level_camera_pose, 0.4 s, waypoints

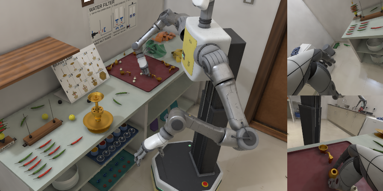R 73 1167 1863, 38 93 2, 5 0 -100, 16, tips 15 27 134, 17 70 135, 7 47 80, -11 43 71. L 53 965 821, 0 100 0, 95 0 32, 104, tips 9 10 133, 25 -112 135, 7 -113 135, -11 -113 131. Base. Camera 1189, 1 60 80, 100 -2 0
R518792716538593502505500400016t500500500i500500500m500500500r500500500 L513741455500600500595500532104t500500500i500500500m500500500r500500500 B500500500

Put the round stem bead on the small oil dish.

R518790715538593502505500400000t502522494i503479493m500500494r500500496
